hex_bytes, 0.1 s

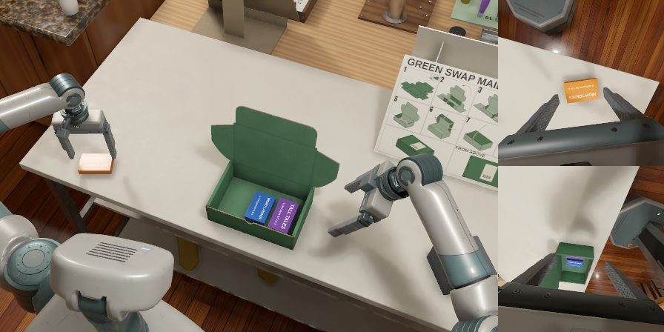R 210 1116 663, -46 87 19, -39 0 -92, 121. L -466 1237 926, 0 100 0, -100 0 0, 110. Base. Camera 1299, -1 82 58, 100 1 0

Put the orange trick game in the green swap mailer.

8008008008008008000EB7FE8018797FE80880D221800800800
